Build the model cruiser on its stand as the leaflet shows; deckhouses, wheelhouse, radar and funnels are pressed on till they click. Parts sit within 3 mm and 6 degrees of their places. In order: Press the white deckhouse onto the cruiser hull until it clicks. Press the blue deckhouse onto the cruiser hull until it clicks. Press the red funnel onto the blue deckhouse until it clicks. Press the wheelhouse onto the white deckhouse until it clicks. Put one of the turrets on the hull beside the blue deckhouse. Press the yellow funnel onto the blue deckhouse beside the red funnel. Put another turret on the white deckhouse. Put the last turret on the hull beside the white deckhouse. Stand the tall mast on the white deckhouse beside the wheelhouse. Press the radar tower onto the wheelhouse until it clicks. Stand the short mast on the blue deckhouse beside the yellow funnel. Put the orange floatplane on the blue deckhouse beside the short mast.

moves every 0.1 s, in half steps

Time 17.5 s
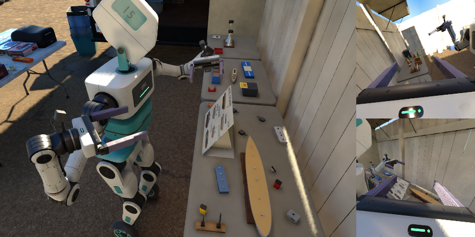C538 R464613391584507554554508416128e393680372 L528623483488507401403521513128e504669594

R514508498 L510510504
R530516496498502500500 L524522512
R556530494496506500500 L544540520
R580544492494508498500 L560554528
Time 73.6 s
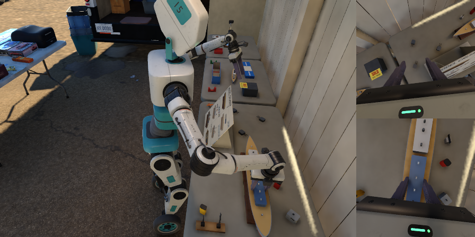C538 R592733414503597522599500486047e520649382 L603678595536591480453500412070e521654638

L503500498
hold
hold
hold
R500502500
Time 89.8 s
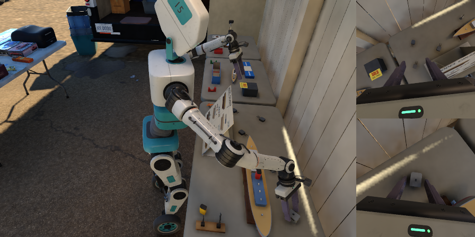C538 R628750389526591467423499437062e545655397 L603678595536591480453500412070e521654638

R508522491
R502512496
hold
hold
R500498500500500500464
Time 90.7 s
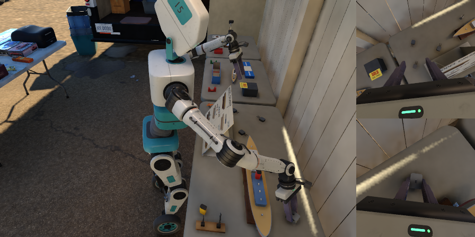C538 R629752388526591467422500437038e546657398 L603678595536591480453500412070e521654638

hold
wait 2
R500486500
R501468502
R505450516500490500500
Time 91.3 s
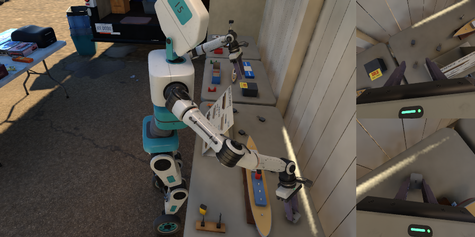C538 R629749388527591467422500437037e545655397 L603678595536591480453500412070e521654638

R506442534500480500500
R508452539500472500500
R508470539501466502500
R509480541501462502500
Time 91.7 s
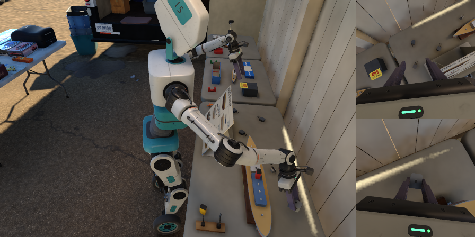C538 R631739395532591472434500425037e542651394 L603678595536591480453500412070e521654638

R507482542500462500500
R509484544502462499500
R509486544502464499500
R509488544500464500500
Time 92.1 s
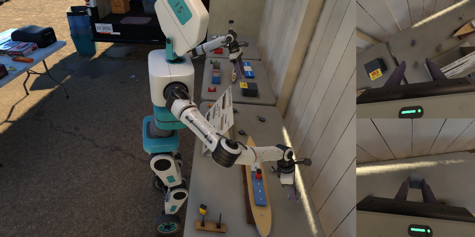C538 R633735406539591484461500408037e540649392 L603678595536591480453500412070e521654638

R507488545500462500500
R506488546500462500500
R504488545501464502500
R502488544501464502500
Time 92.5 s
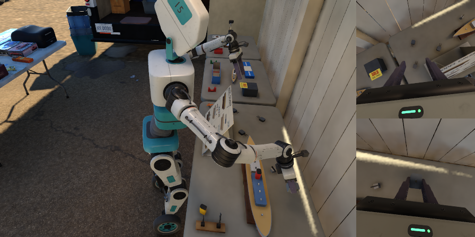C538 R634733416542591495489500401037e540648391 L603678595536591480453500412070e521654638

R497488545502462499500e498490497
R493486543502462499500
R490486543500464500500
R487488543500464500500
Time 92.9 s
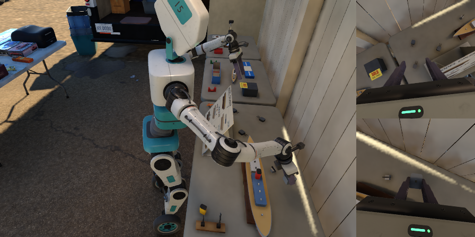C538 R633730426542591507518500402037e539647391 L603678595536591480453500412070e521654638

R485486542500462500500
R481486540500462500500
R478486537501464502500
R475488537501464502500
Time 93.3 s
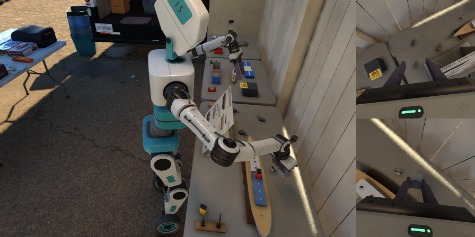C538 R629727435538591519545500410037e538646390 L603678595536591480453500412070e521654638

R471488535500462500500
R469488532500462500500
R466486531500462500500
R465488530500462500500
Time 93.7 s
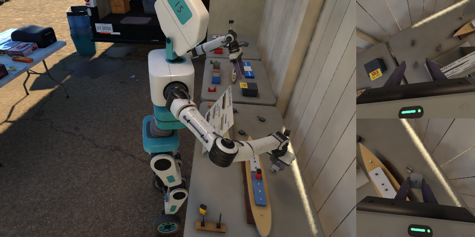C538 R622724442531591529568500427037e536645389 L603678595536591480453500412070e521654638

R462490527500464500500
R463490524501464502500
R461488525501462502500
R461490525500462500500
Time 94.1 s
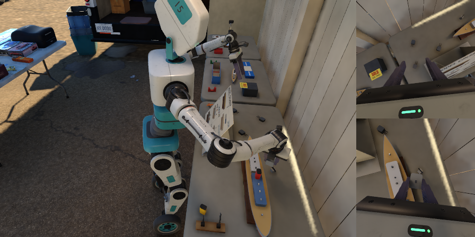C538 R614721448522591537586500449037e534645388 L603678595536591480453500412070e521654638

R460492523500464500500
R460492523500464500500
R458496525500464500500
R457504526501470502500
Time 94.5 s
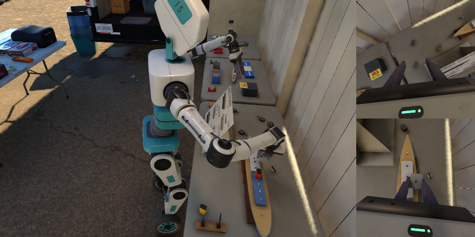C538 R605720453511591541597499475037e534645387 L603678595536591480453500412070e521654638

R458514525500476503500
R472520516500486500500e504498502
R488522507500496500500
R497512500
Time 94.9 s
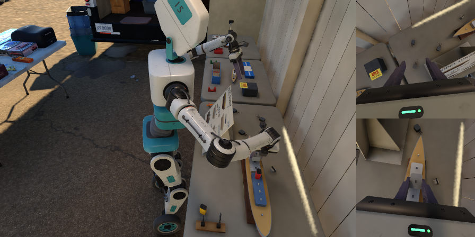C538 R598724457506591542599500486037e534645387 L603678595536591480453500412070e521654638

hold
hold
hold
R502502499
R500504497499500498500
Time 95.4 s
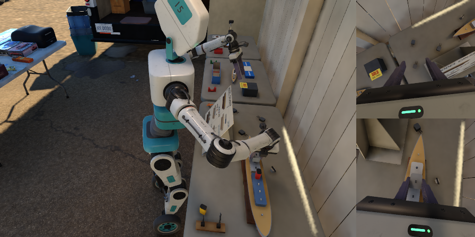C538 R598724456506591542599500486037e534645387 L603678595536591480453500412070e521654638

R500506497
R499506498
R499506498
R500508500
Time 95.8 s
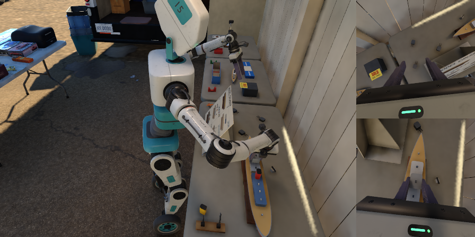C538 R598726456506591541599499486037e534645387 L603678595536591480453500412070e521654638

R500510500
R500510500
R500510500
R500514500
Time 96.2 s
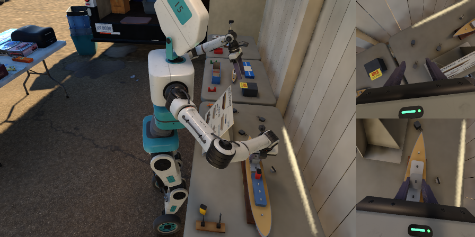C538 R598727456507591542599499486037e534646387 L603678595536591480453500412070e521654638

R500518500
R500522500
R500528500
R500532500
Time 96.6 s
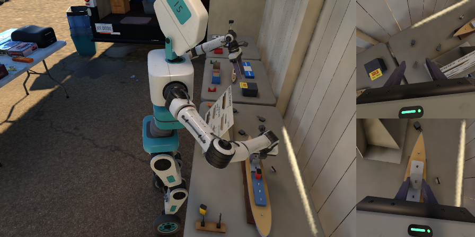C538 R598727456507590542599499486037e534646387 L602678595536591480453500412070e521654638

R500538500
R500542500
R500546500
R504504499500500500500
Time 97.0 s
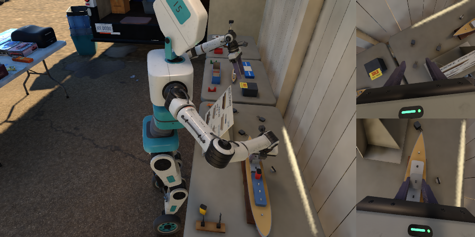C538 R598727456507590542599499486037e534646388 L602678595537591480453500412070e521654638

R503504500498500501500
hold
hold
hold
R503504500
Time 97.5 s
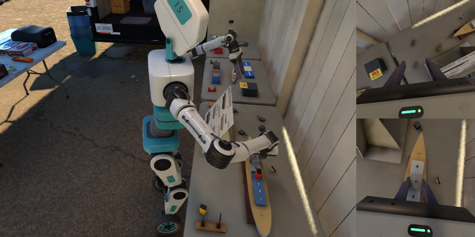C538 R598727456506590542599500486037e534646387 L603678595536591480453500412070e521654638

hold
R501502502
R501498502
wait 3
R501498502498500501517
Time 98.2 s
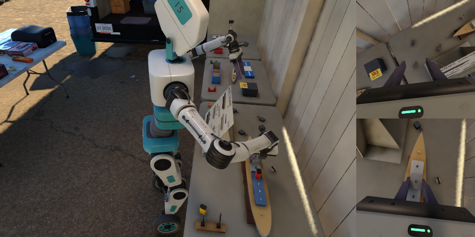C538 R598727456506591542599500486037e534646387 L603678595536591480453500412070e521654638

hold
hold
hold
hold
L500502500
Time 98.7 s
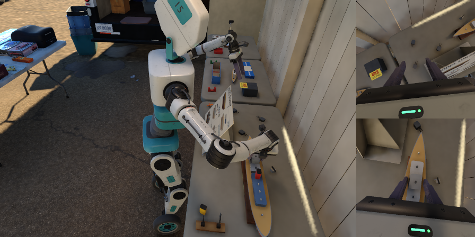C538 R598727456506591542599500486054e534646388 L603678595536591480453500412070e521654638

R499494496
R499480488
R496458485
R495434484
